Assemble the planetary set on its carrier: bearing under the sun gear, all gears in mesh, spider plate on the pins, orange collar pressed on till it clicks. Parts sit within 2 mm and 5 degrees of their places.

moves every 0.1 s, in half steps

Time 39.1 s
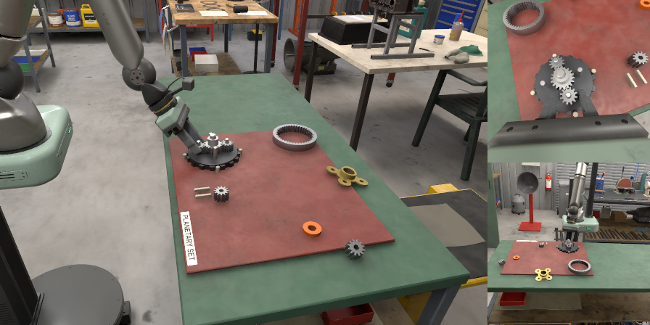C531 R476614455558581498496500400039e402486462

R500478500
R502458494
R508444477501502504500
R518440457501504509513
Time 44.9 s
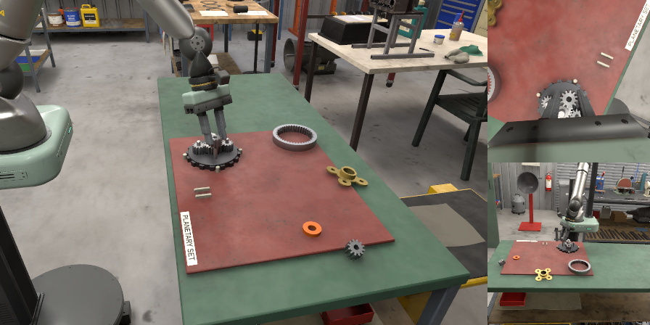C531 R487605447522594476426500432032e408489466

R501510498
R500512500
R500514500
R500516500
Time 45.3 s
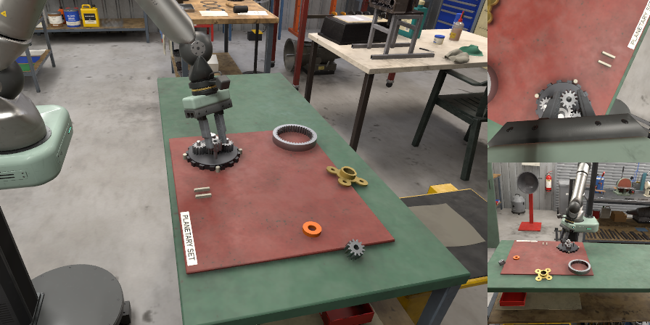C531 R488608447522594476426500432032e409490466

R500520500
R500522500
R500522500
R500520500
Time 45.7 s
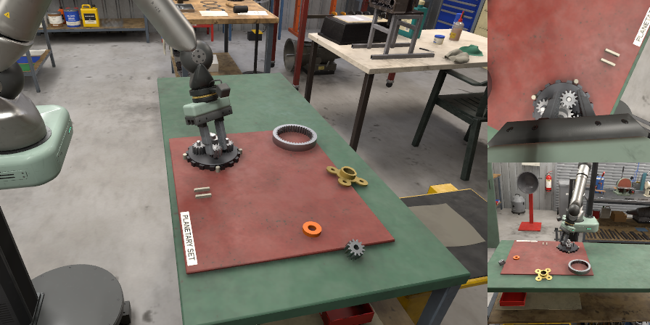C531 R488613447522594476426500432032e412492467

R500514500
R500506500
hold
R500500500
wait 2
R500500500500500500510
R500500500500500500507
hold
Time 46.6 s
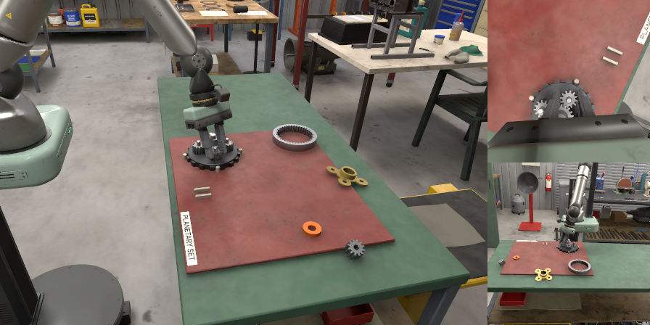C531 R488615447522594476426500432032e413493468

hold
hold
hold
R501488498
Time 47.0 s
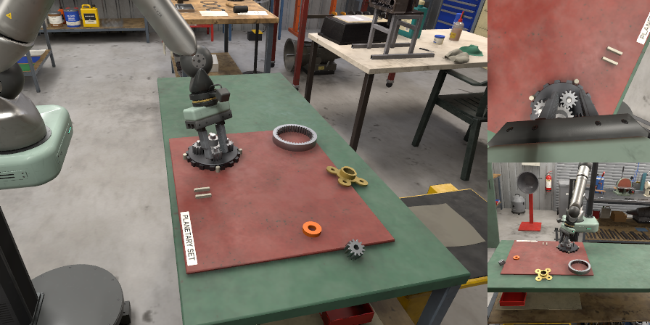C531 R488615447522594476426500432039e413493468

R503466497
R518456479501500496500
R540464453502496494500
R561478433501494492513
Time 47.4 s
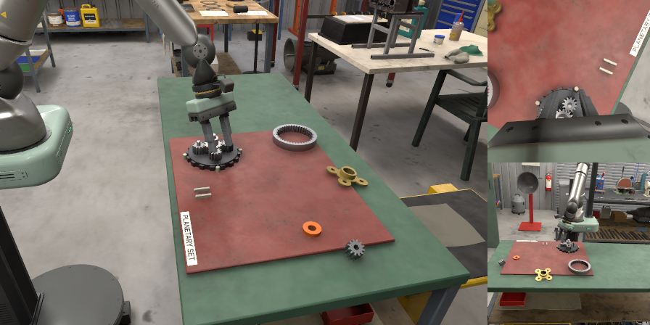C531 R492607442524594477427502431039e411491463

R568492423502494490500
R569498421502494488500
R570502419502494488500
R569502421502494490500
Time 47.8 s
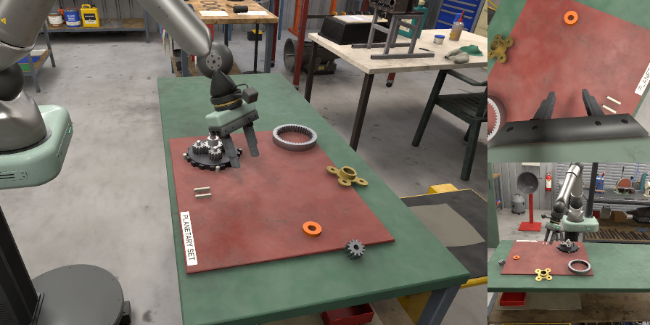C531 R508606425533592479431508428052e419496452

R569500421502494490500
R569500421502494488500
R571500421502494488500
R572500420502492488500
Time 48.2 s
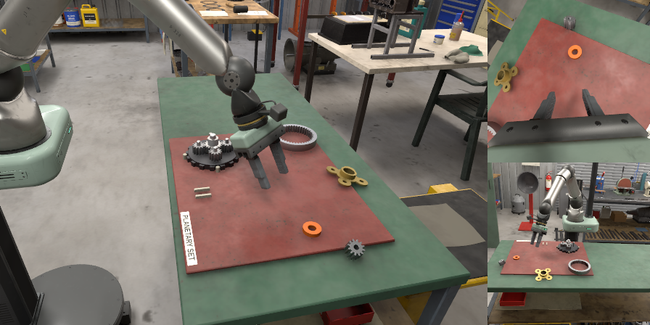C531 R523606407540590482435514425052e426505438

R569500421502492488500
R569500421502494488500
R571500421502494488500
R571500421502494488500
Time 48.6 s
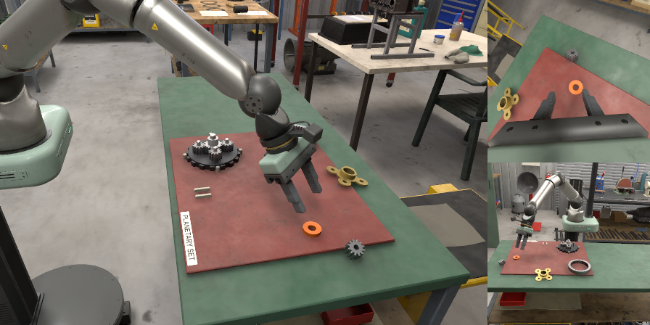C531 R539606390548586486440521422052e432518423

R569500421502494488500
R567504426502494490500
R562508435502494490500
R546516455501496492500
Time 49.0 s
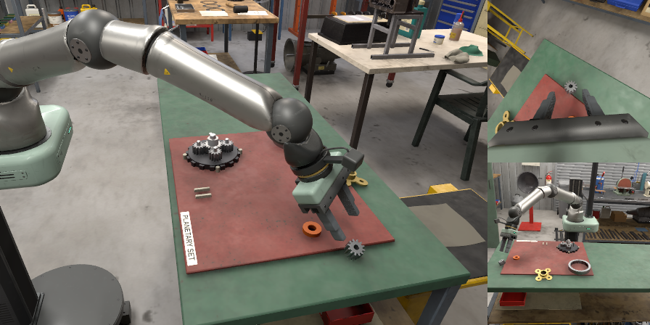C531 R554607373555583490446526420052e439539412

R526522480
R513522498
R508514503
R504510501
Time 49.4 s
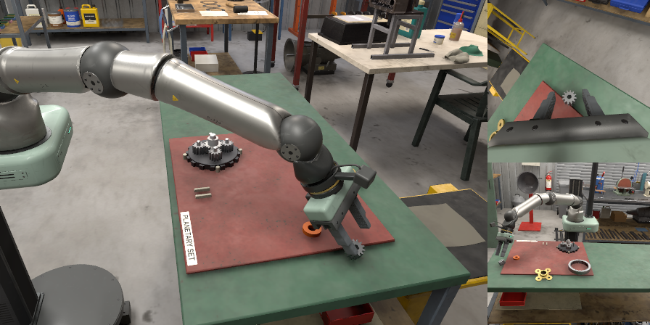C531 R558611371557582490447528420052e442549411

hold
R501502503
hold
hold
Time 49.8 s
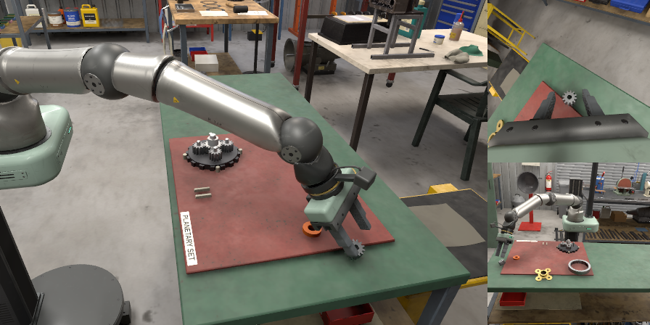C531 R558612371557582490447528420052e442550411

hold
R502518505500498500500
R505534510
R507534509
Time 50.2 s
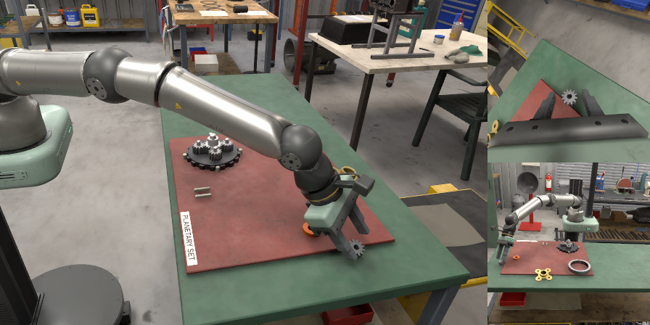C531 R559616372557582491447527419052e443552411

R507524505
R504516501
R502512501
R502504501
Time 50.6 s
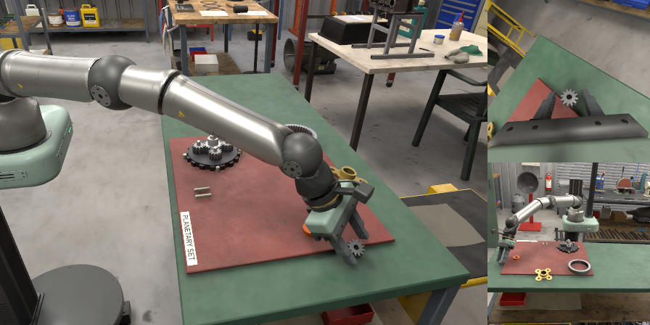C531 R559620373557582491447528420052e444555412

hold
hold
R500500500502500501460
R500500500502500501460
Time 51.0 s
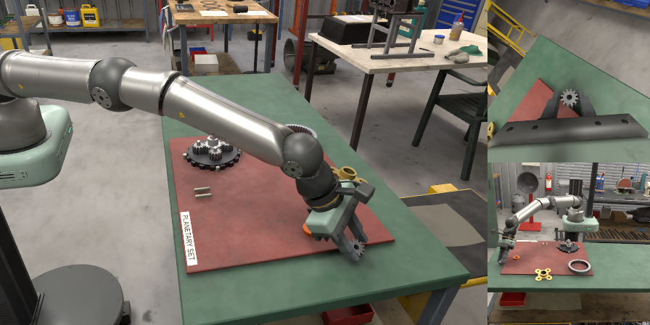C531 R560619373557582491447528420032e444556412

R500500500500500500465
hold
hold
hold
R492480499
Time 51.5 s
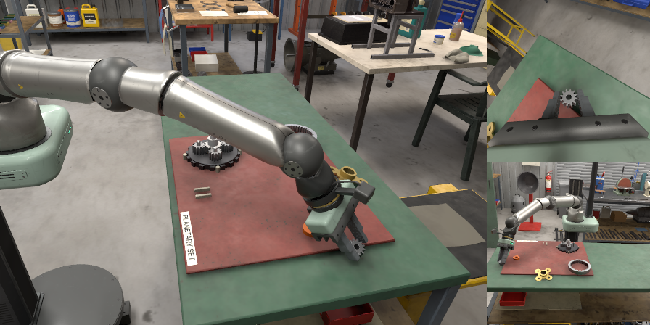C531 R560619373557582491447528420032e444556412

R482460502
R469454521496506499500
R459468543494512500500e472380526
R450474561493516502500
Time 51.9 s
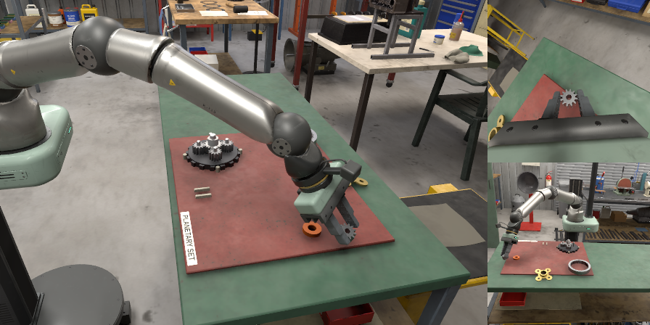C531 R553611378557581486444526421032e439536414

R443482571492518504500
R440488578490518505500
R437488579490520503500
R437488579490520503500
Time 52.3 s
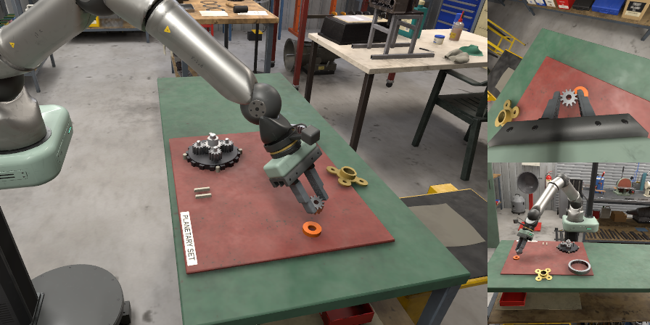C531 R540608394553581474433521429032e435515435

R437486579490520503500
R439486580490520503500
R437486579488520504500
R438486582488520504500
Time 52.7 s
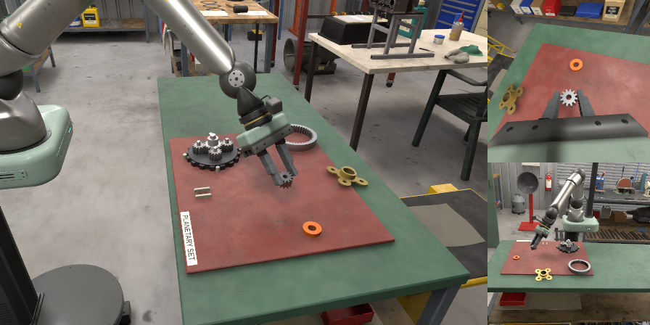C531 R526605411547579460423515438032e430507463

R438486582489522502500
R439486580489522502500
R438486582489520502500
R438486582489520502500
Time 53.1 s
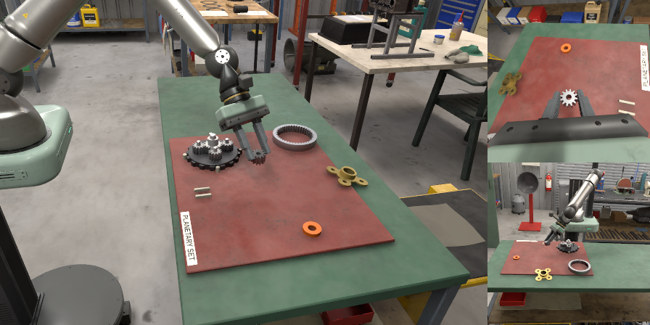C531 R512602429539576448414509450032e420507490

R438486582489520502500
R440486585490520503500
R438486584490520505500
R438486582488520504500e444516567
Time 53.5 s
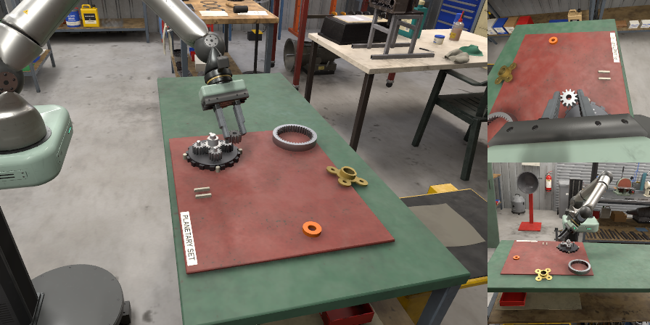C531 R497599446529573438407505463032e407509509

R438486584489520502500
R442496577489518502500
R453514566490516503500
R468526546493512502500
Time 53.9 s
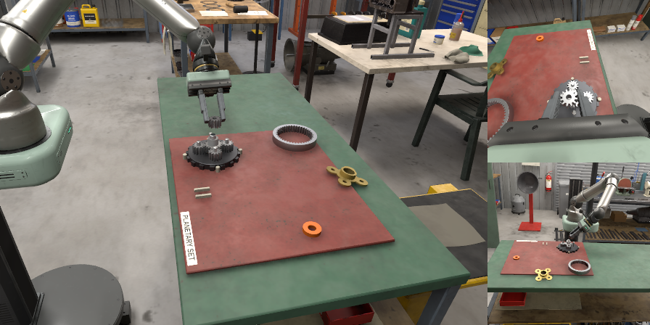C531 R485598462519568429403502475032e397514521

R485530524
R495524509
R500516500
R500510500
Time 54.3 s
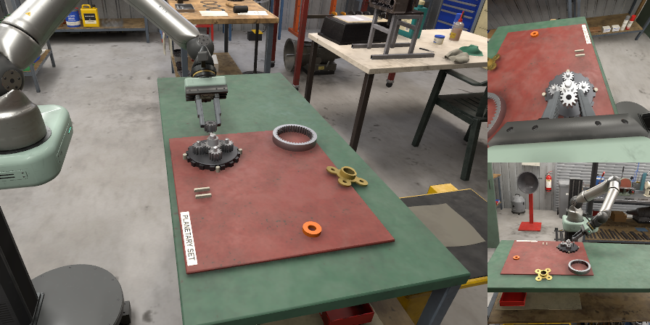C531 R482603465517567428403501478032e396518524

hold
R499502502
hold
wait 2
R500502500
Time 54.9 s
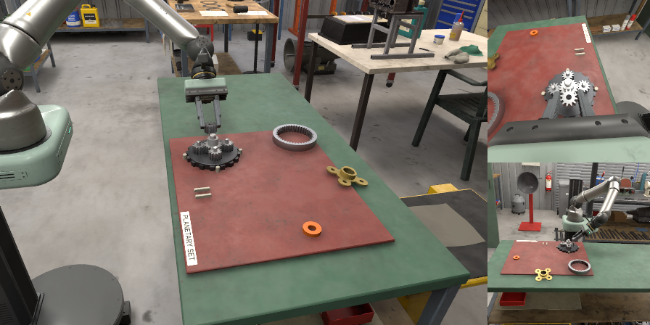C531 R482604465517567428403501478032e397518524

R503506499500502500500
R501510498
R500512500
R499514502
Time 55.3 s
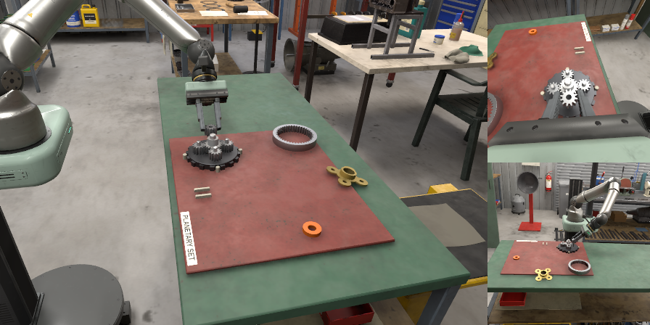C531 R482606465517567428402501478032e398519524

R500516500
R500518500
R500522500
R500522500
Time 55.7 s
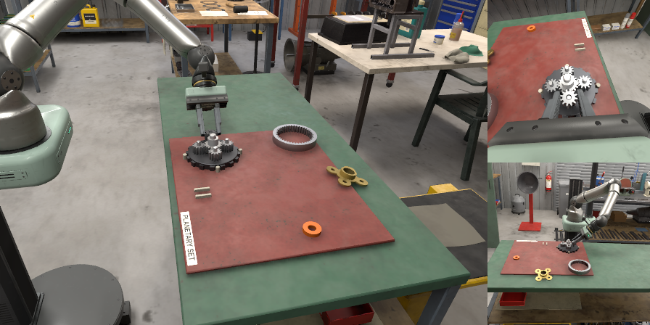C531 R483611465517567427402501478032e399522526

R500520500
R500514500
R500506500
R500502500
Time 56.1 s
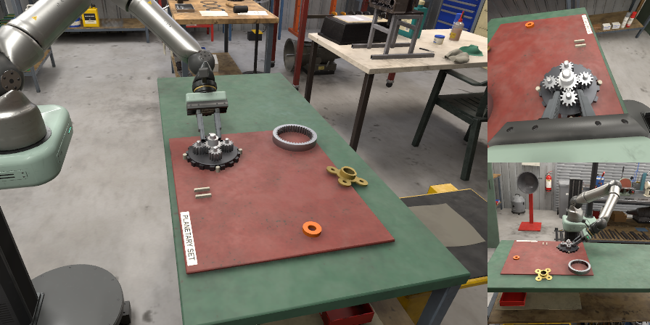C531 R483614465517567428402501478032e400524526

hold
hold
R500502500500500500510
R500502500500500500507
R500500500
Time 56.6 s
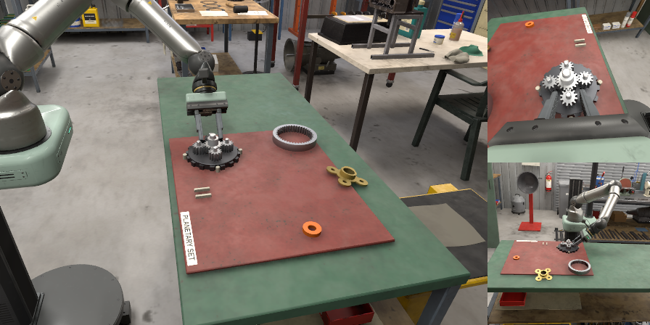C531 R483614465517567427402501478039e400524526

hold
R500486500
R502464501
R514446507503492503500
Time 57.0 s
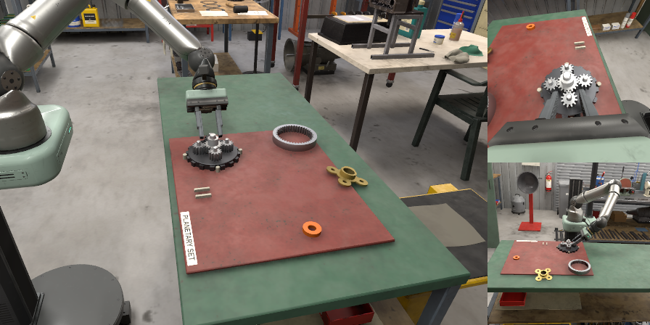C531 R483610465517567427402501478039e399522525

R536438517506482506500
R553450523509474510493
R563478527510470512500
R566498530510468512500
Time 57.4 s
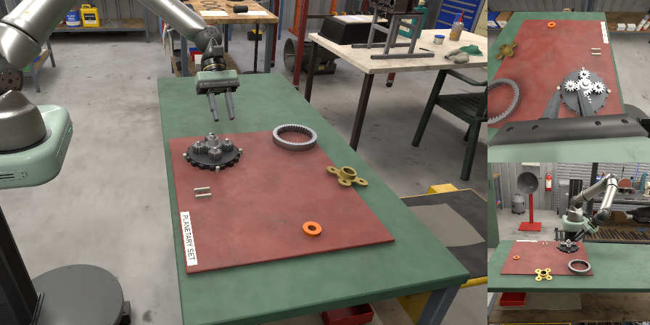C531 R493600470524573436408496461032e401513517

R565506532511466510500
R565508532511466510500
R565508532513466511500
R565508532513466511500
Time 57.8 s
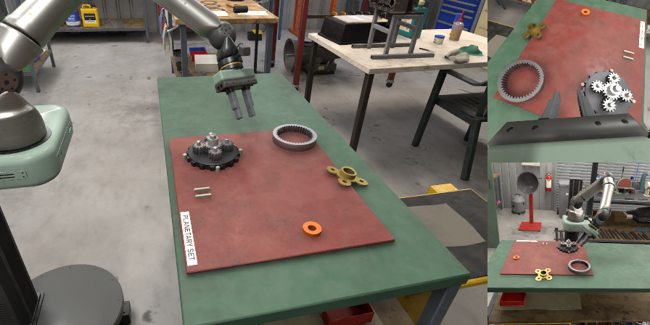C531 R508602477532580449422492438032e410511509

R566506530513466511500
R565508532512466513500
R563508531512468513500
R562508533513468511500
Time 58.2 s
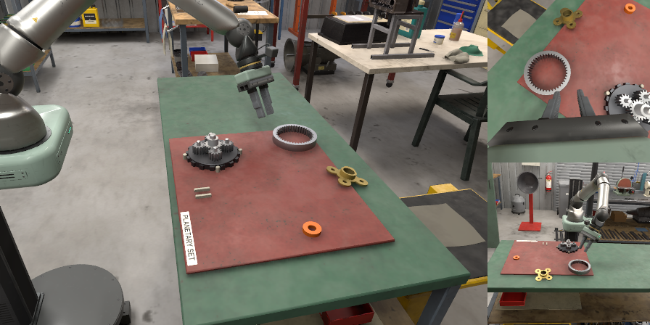C531 R522603485534587465441492420032e420513498

R562508533513466511500
R562508533511466510500
R562510533511466510500
R559510530513468511500
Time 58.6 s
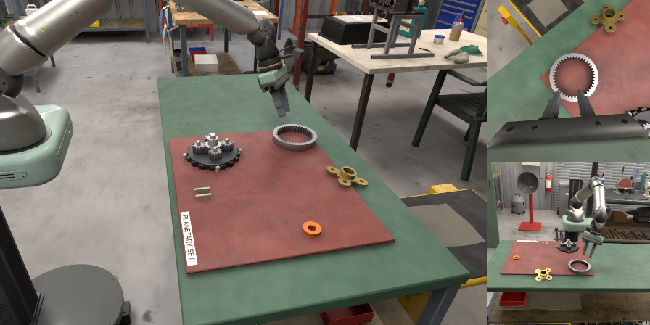C531 R536605492533592482464495407032e432520489

R554512526511472510500
R541518521508478507500
R524526515507486505500
R511524506504492501500
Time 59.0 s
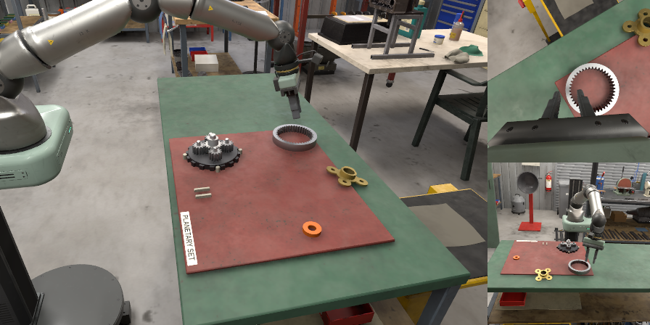C531 R545609497529595493480499402032e441532483

R504518501
R501510503500500500500
R499506502
hold
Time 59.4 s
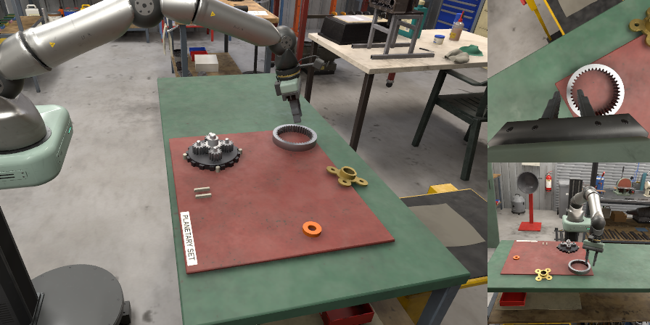C531 R545612497529595494481499402032e442534482

hold
hold
R498518499
R496534499
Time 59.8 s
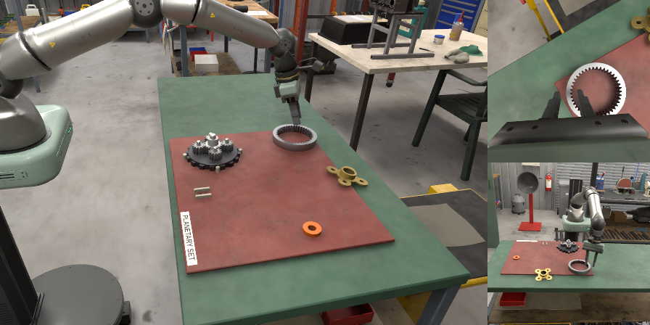C531 R545614497529595494481499402032e442534483

R498536499502500501500
R500526500
R500516500
R500510500
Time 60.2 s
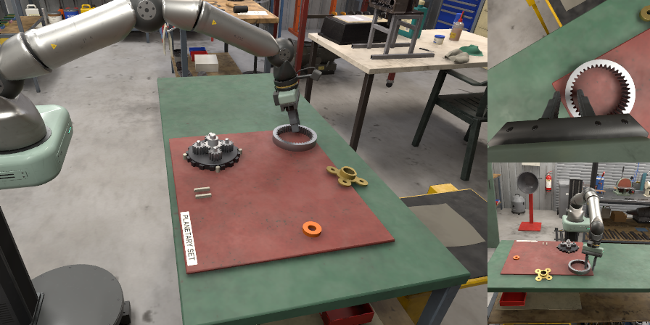C531 R545619497529595495481500402032e443536483

hold
R500502500
R500500500500500500468
hold
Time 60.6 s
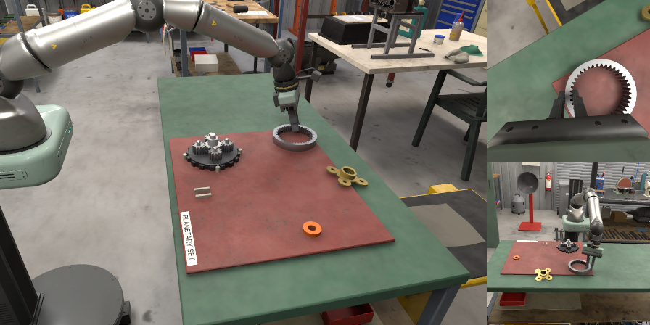C531 R545620497529595495481500402013e443536483

R500500500
R499500502500500500500
hold
hold
R498478499
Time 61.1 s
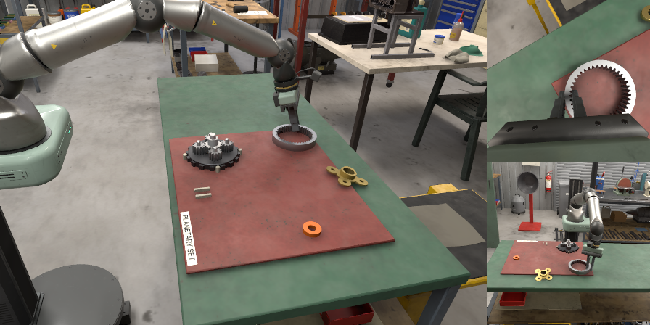C531 R545620497529596495481500402013e443536483

R492454497
R474430484498506499500
R448426473498510499500
R426444463498512499500
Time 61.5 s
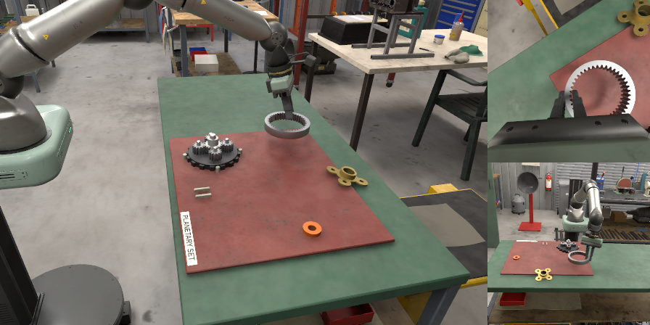C531 R537607493530595494476502403013e437523481

R413464454497516501500
R410476450497518501500
R407476451497518501500
R407476451497518503500
